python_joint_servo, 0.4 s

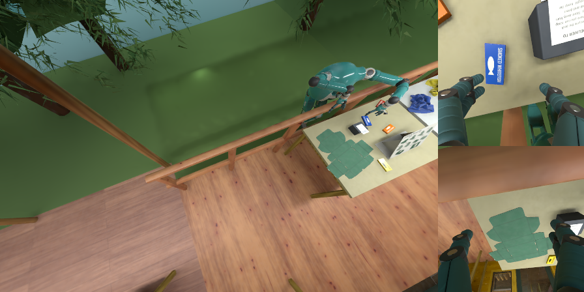R joints 134 84 -92 125 -72 80 148, 416 -199 289, 24 5 -97, -17 99 1, 126, tips 0 -75 146, 12 74 147, -12 74 147. L joints 77 78 -52 114 -88 94 -39, 443 281 142, 0 0 -100, -5 -100 0, 94, tips 0 58 146, 12 -53 147, -12 -53 147. Torso joints 447. Base. Camera 1219 -1411 1616, -39 -2 -92, 10 99 -7
right.servo_j([2.344, 1.467, -1.607, 2.189, -1.257, 1.389, 2.583])
right.gripper.move(0.126)
right.move_thumb(0.000, -0.075, 0.146)
right.move_index(0.012, 0.074, 0.147)
right.move_middle(-0.012, 0.074, 0.147)
left.servo_j([1.350, 1.365, -0.900, 1.984, -1.530, 1.634, -0.682])
left.gripper.move(0.094)
left.move_thumb(0.000, 0.058, 0.146)
left.move_index(0.012, -0.053, 0.147)
left.move_middle(-0.012, -0.053, 0.147)
torso.move(0.447)
base.move(0.000, 0.000, 0.000)

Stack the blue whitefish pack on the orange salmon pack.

left.servo_j([1.195, 1.441, -0.919, 1.913, -1.602, 1.486, -0.886])
left.gripper.move(0.080)
left.move_thumb(0.000, 0.051, 0.147)
left.move_index(0.012, -0.047, 0.147)
left.move_middle(-0.012, -0.047, 0.147)
